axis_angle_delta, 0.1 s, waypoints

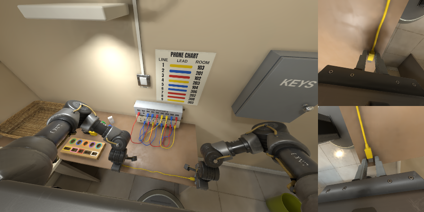R 284 -198 813, 0 0 -100, 100 -5 0, 22. L 307 285 814, 1 22 -98, -100 5 0, 24. Base. Camera 131 10 1572, 69 9 -72, 12 -99 0

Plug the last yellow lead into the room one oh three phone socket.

right position: 0.0 0.0 0.0; rotation: 0.16 -0.82 0.55 0.2; gripper: 0.0
left position: 0.0 0.0 0.0; rotation: -0.59 -0.48 0.65 0.6; gripper: 0.0
base: 0.0 0.0 0.0
